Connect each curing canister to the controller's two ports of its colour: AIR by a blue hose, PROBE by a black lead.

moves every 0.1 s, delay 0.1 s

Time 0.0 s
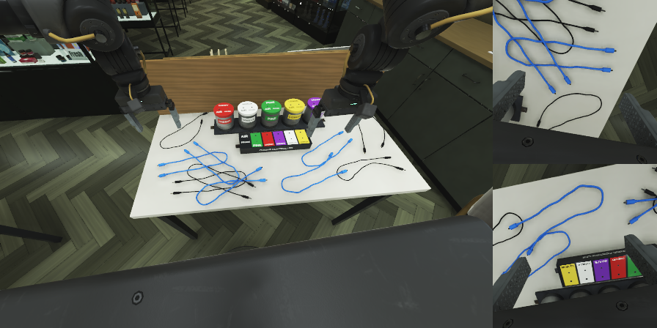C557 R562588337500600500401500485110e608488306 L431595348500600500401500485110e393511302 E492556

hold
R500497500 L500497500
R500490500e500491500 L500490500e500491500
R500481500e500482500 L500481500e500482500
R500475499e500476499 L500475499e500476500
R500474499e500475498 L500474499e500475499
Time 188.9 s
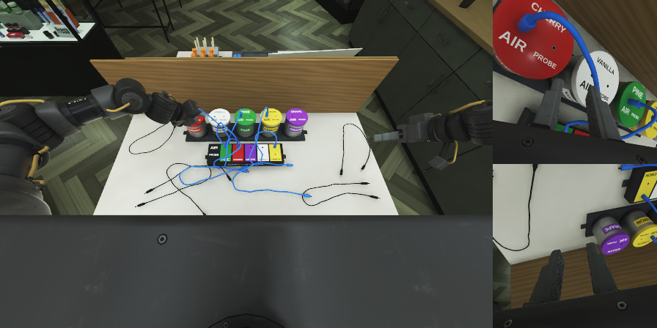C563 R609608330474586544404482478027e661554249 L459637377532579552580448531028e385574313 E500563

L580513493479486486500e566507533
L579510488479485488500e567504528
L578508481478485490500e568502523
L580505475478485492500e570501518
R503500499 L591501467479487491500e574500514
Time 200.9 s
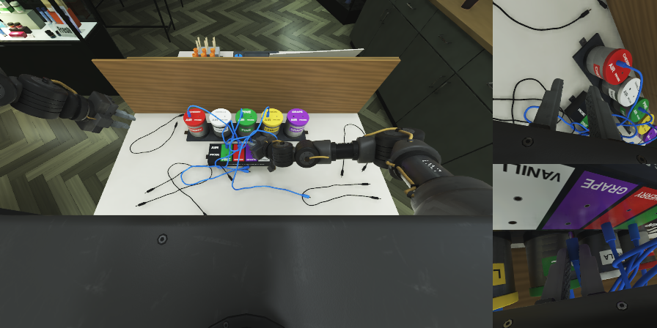C563 R506657358450559563421499439011e605595312 L398613349526586543569452555028e347551268 E500563

R500506500
R500507500
R500505500
R501505500
R501505500
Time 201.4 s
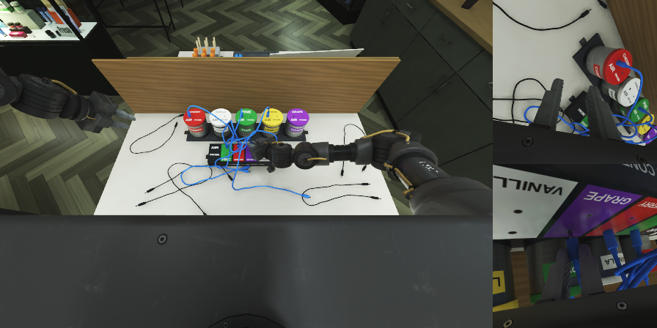C563 R506659359450559563421499439011e604597311 L398613349526586543569452555028e347551268 E500563

R501506500 L500500500
hold
hold
R501508500
R501510500
R501511500498500499500
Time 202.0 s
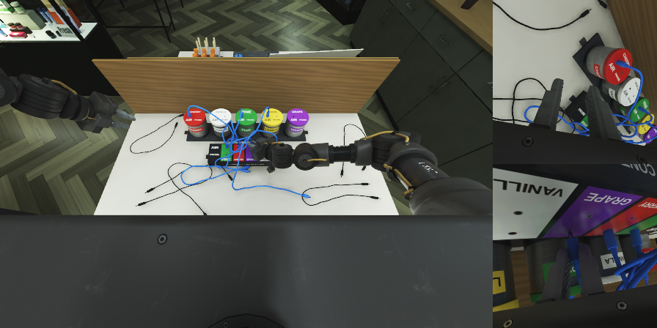C563 R506659359450558564421499439011e604597311 L398613349526586543569452555028e347551268 E500563

R501512500
R500513500
hold
hold
R501505500
R501499500
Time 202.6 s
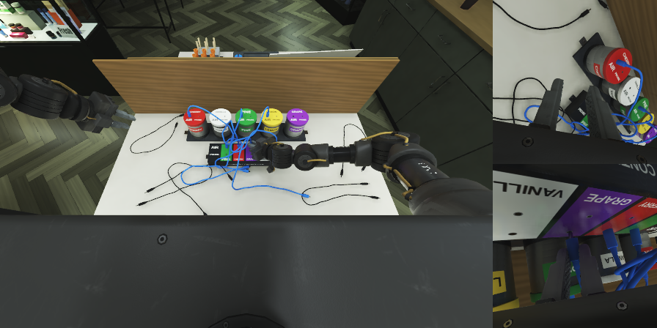C563 R506659359450558564421498439011e604598311 L398613349526586544569452555028e347551269 E500563

R500496500
hold
R501496499
R501497499
R501502499
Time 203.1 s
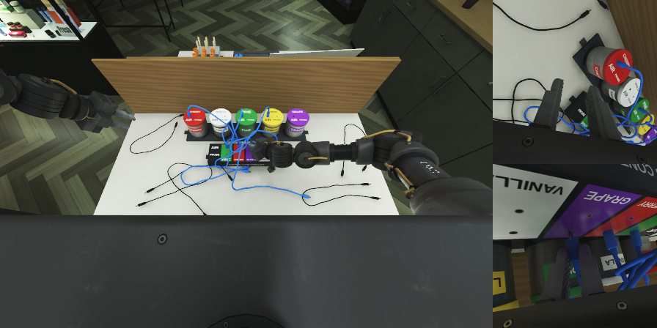C563 R506658358450560563421498439011e605596311 L398612349526586543569452555028e347551268 E500563

R500505500
R499506500
R500505500
Re498499502
hold
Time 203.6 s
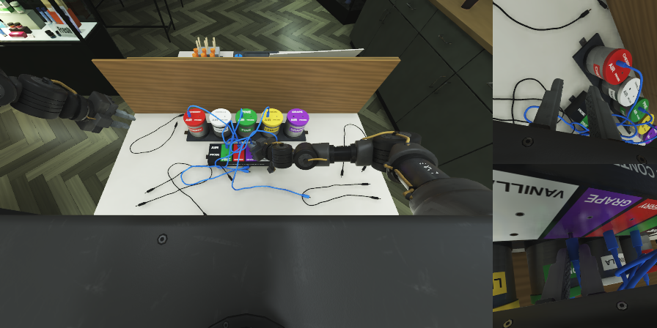C563 R506659359450559563421498439011e604597311 L398613349526586543569452555028e347551268 E500563

hold
hold
hold
R501506499
R500508499
R500510500
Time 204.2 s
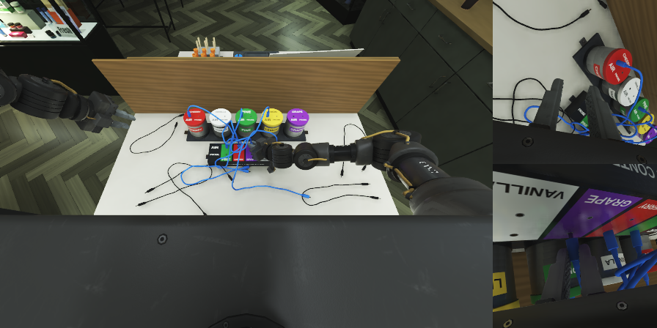C563 R506659359450559564421498439011e604597311 L398613349526586543569452555028e347551268 E500563

R500511500
hold
hold
R500504500
R500497500
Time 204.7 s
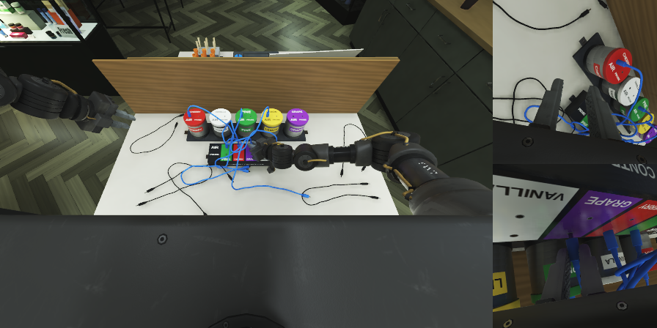C563 R506659359450558564421498439011e604597311 L398613349526586543569452555028e347551269 E500563

R499495501
R498495502
hold
R498496502
R499500502
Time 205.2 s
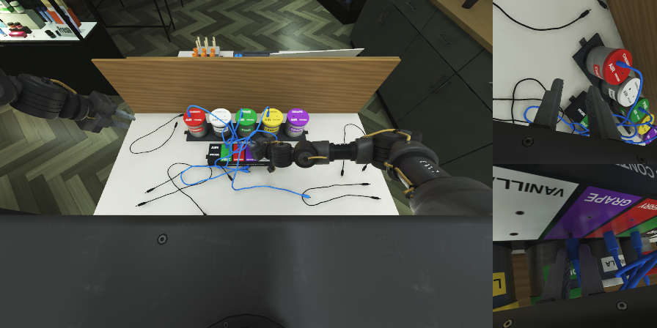C563 R506658359450560563421498439011e604596312 L398612349526586543569452555028e347551268 E500563

R500505501
R501505500
R500505500
R500506500
hold
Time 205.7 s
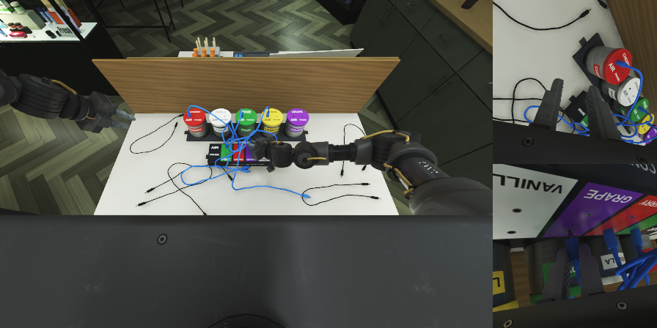C563 R506659359450559563421498439011e603597311 L398612349526586543569452555028e347551268 E500563

hold
R500508500
R500510500
R500511500
R500513500
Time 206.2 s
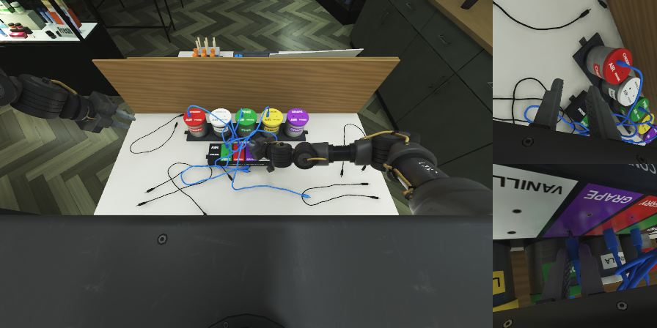C563 R506659360450558564421498439011e604598311 L398612349526586543569452555028e347551269 E500563

hold
hold
hold
R500512500
R500509500
R501507499
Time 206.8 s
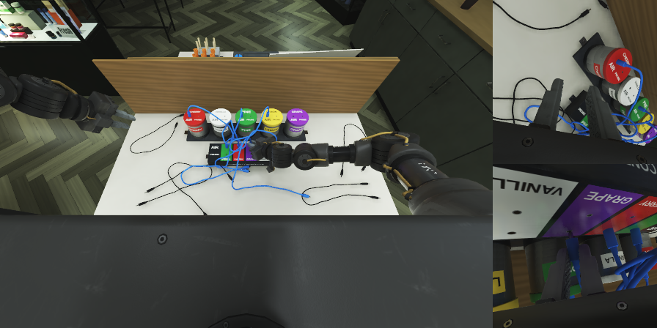C563 R506659360450558564421498439011e604598311 L398612349526586543569452555028e347551269 E500563

R501506499
R501505499499500499500
hold
R501504499
hold
hold
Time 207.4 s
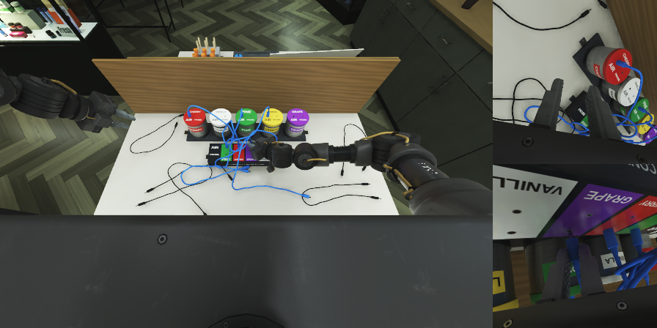C563 R506659359450558564421498439011e604598311 L398612349526586543569452555028e347551268 E500563

hold
R502505500
R503504499
R503504497499501499500
R502505498
R501505498
